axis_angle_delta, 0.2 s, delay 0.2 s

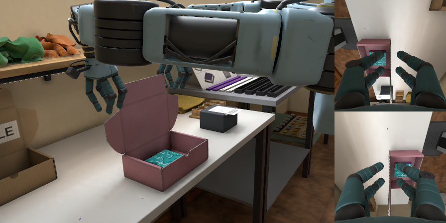R 589 -106 225, 0 14 -99, -100 2 0, 24, tips 19 -20 131, 19 20 131, -19 20 131, -19 -20 131. L 594 173 225, 0 -14 -99, 100 -2 0, 24, tips 19 20 131, 19 -20 131, -19 -20 131, -19 19 131. Base. Camera 7 653 428, 60 -74 -30, -79 -62 -5

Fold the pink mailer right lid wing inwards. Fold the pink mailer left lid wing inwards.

right position: 0.1 0.5 -4.3; rotation: 0.38 0.63 0.68 0.7; gripper: 0.7; thumb: 0.0 0.8 0.0; index: 0.0 -1.0 -0.1; middle: 0.0 -0.9 -0.1; ring: 0.0 0.9 -0.1
left position: -0.1 -0.5 -4.3; rotation: -0.03 1.00 0.01 0.9; gripper: 0.9; thumb: 0.0 -0.7 -0.1; index: 0.0 0.8 -0.1; middle: 0.0 0.8 -0.1; ring: 0.0 -0.7 -0.1
base: 0.0 0.0 0.0
